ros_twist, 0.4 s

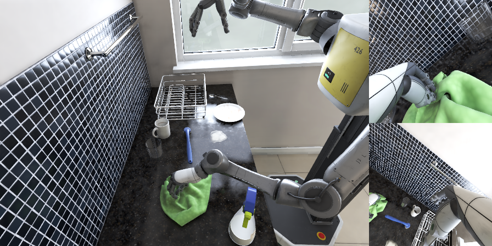R 606 -77 1429, 0 0 -100, 100 0 0, 104, tips 9 -10 133, 25 112 135, 7 113 135, -11 113 131. L 767 257 886, 34 21 -92, -92 -15 -38, 0, tips 17 -42 134, 25 -60 136, 6 -56 135, -11 -52 132. Camera 650 690 1633, 9 -76 -64, -100 -5 -8

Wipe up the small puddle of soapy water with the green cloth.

right_twist: {linear: {x: 0.000, y: 0.000, z: 0.000}, angular: {x: 0.00, y: 0.00, z: 0.00}}
right_gripper: {position: 0.104}
right_thumb: {thumb_x: 0.000, thumb_y: 0.000, thumb_z: 0.000}
right_index: {index_x: 0.000, index_y: 0.000, index_z: 0.000}
right_middle: {middle_x: 0.000, middle_y: 0.000, middle_z: 0.000}
right_ring: {ring_x: 0.000, ring_y: 0.000, ring_z: 0.000}
left_twist: {linear: {x: -0.016, y: -0.036, z: 0.002}, angular: {x: 0.00, y: 0.00, z: 0.00}}
left_gripper: {position: 0.000}
left_thumb: {thumb_x: 0.000, thumb_y: 0.000, thumb_z: 0.000}
left_index: {index_x: 0.000, index_y: 0.000, index_z: 0.000}
left_middle: {middle_x: 0.000, middle_y: 0.000, middle_z: 0.000}
left_ring: {ring_x: 0.000, ring_y: 0.000, ring_z: 0.000}
